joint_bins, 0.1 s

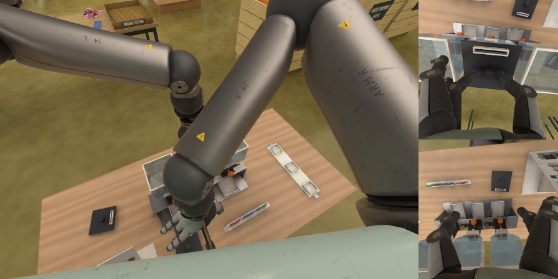R joints 112 -5 -112 137 -58 -1 117, 241 5 316, 0 0 -100, -35 94 0, 109, tips 0 -64 145, 23 98 133, 0 62 147, -23 100 131. L joints 112 11 -111 109 -65 14 118, 448 -8 370, 1 -4 -100, -35 94 -4, 19, tips 0 20 144, 23 -78 145, 0 -17 147, -23 -78 145. Torso joints 885. Base. Camera 129 -9 863, 59 -7 -80, -12 -99 0

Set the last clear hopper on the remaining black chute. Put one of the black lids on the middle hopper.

128 128 128 128 128 128 128 187 128 129 128 128 128 128 128 126 128 128 128 128 128 128 128 128 128 128 128 44 128 130 128 128 127 128 128 126 128 128 127 128 128 128 128 128
